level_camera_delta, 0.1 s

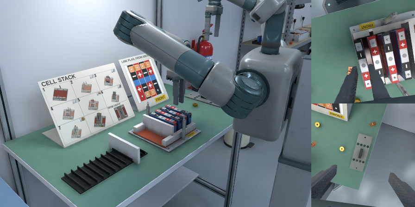R 315 281 1594, 0 100 0, 54 0 84, 128. L 114 526 1240, 0 100 0, -73 0 -68, 27. Base. Camera 1510, 0 40 92, 100 -1 0

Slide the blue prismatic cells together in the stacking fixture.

R499500501500500500500 L506501506497545499538 B500500500
